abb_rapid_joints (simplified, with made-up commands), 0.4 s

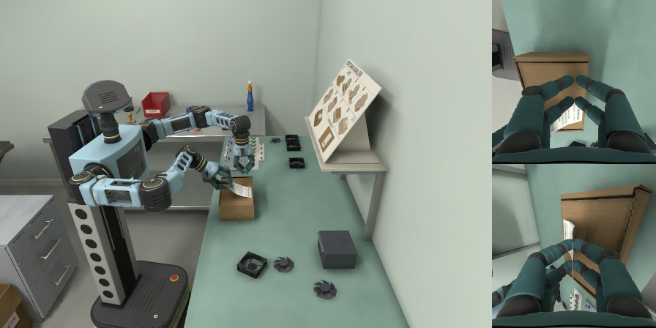R joints 94 11 -93 108 -135 84 89, 497 84 932, 73 17 -67, -65 -15 -75, 0, tips 18 -6 131, 19 5 131, -19 4 130, -19 -7 130. L joints 97 39 -85 84 -88 99 57, 543 198 942, 5 1 -100, 98 20 5, 2, tips 19 10 130, 19 -8 129, -19 -8 129, -19 9 129. Torso joints 587. Base. Camera 824 -1064 1698, -18 85 -49, 98 20 -3
T_ROB_R: MoveAbsJ [94.4,10.5,-92.7,108.0,-134.9,83.7,88.8], v10, fine, tool0;
T_ROB_R: g_MoveTo 0.0;
T_ROB_R: Set_thumb [18.1,-6.3,131.0];
T_ROB_R: Set_index [18.6,4.9,131.1];
T_ROB_R: Set_middle [-18.6,4.3,129.9];
T_ROB_R: Set_ring [-18.6,-7.2,129.7];
T_ROB_L: MoveAbsJ [97.5,38.9,-84.9,83.5,-88.0,98.9,56.7], v10, fine, tool0;
T_ROB_L: g_MoveTo 2.1;
T_ROB_L: Set_thumb [19.0,10.0,129.7];
T_ROB_L: Set_index [18.6,-8.3,129.2];
T_ROB_L: Set_middle [-18.6,-7.5,129.2];
T_ROB_L: Set_ring [-18.6,8.9,129.4];
Set_torso [586.7];
Set_base [0.0,0.0,0.0];

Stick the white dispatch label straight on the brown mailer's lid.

T_ROB_R: MoveAbsJ [92.3,10.7,-95.0,109.9,-137.9,83.8,91.5], v60, fine, tool0;
T_ROB_R: Set_thumb [18.2,5.1,126.2];
T_ROB_R: Set_index [18.6,-10.3,123.9];
T_ROB_R: Set_middle [-18.6,-7.8,123.8];
T_ROB_R: Set_ring [-18.6,6.7,122.0];
T_ROB_L: MoveAbsJ [96.3,34.9,-85.4,82.9,-88.6,97.5,60.0], v60, fine, tool0;
T_ROB_L: g_MoveTo 5.2;
T_ROB_L: Set_thumb [18.8,11.9,131.4];
T_ROB_L: Set_index [18.6,-11.6,131.0];
T_ROB_L: Set_middle [-18.6,-11.1,130.9];
T_ROB_L: Set_ring [-18.6,11.7,131.2];
